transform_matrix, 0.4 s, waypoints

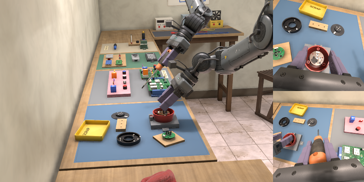R 313 -181 187, 67 23 -71, 32 -95 0, 33. L 347 23 82, 71 -1 -71, -2 -100 0, 59. Base. Camera 506 1176 544, -5 -94 -33, -100 7 -4
right matrix: 0.672 0.322 0.666 0.313 0.229 -0.947 0.227 -0.181 0.704 0.000 -0.710 0.187; gripper: 0.033
left matrix: 0.707 -0.022 0.707 0.347 -0.017 -1.000 -0.014 0.023 0.707 -0.003 -0.707 0.082; gripper: 0.059
base: 0.000 0.000 0.000

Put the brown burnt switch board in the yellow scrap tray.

right matrix: 0.672 0.323 0.667 0.313 0.229 -0.947 0.228 -0.181 0.705 -0.001 -0.710 0.188; gripper: 0.020
left matrix: 0.709 -0.022 0.705 0.347 -0.013 -1.000 -0.018 0.023 0.705 0.004 -0.709 0.056; gripper: 0.050
